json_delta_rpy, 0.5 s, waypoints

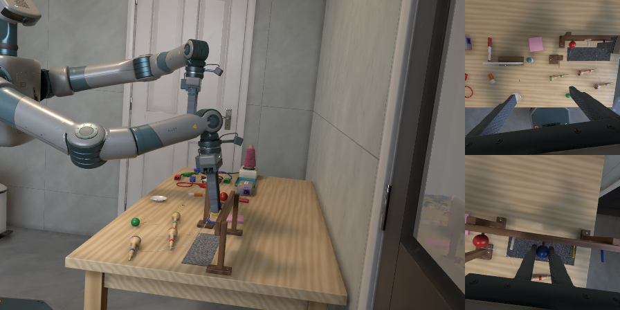R 806 -288 891, 17 -3 -98, -14 -99 0, 28. L 697 3 1102, 0 0 -100, 0 -100 0, 128. Camera 785 -1568 1258, 4 99 -16, 100 -3 9

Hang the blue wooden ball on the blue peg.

{"right": {"position": {"x": -51.7, "y": -9.1, "z": 12.8}, "rotation": {"roll": 0.5, "pitch": 0.3, "yaw": 0.1}, "grip": 0.14}, "left": {"position": {"x": -0.5, "y": -0.4, "z": 0.1}, "rotation": {"roll": 0.0, "pitch": -0.1, "yaw": 0.0}}}
